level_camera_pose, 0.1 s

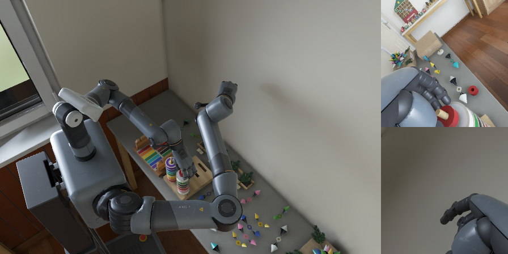R 137 962 919, 15 90 42, 27 -44 86, 48, tips 17 2 124, 27 90 125, 6 44 75, -13 40 66. L -44 1279 757, 0 100 2, -60 -2 80, 39, tips 16 -19 124, 26 -74 125, 6 -74 125, -15 -74 121. Camera 1479, 0 78 62, 100 1 0
R534740480515590542527456586048t500500500i500500500m500500500r500500500 L489820439500600502440498580039t500500500i500500500m500500500r500500500

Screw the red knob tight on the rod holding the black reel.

R534741480515590542527456586048i500501500 L489820439501600501410500544039t500501500m500501500
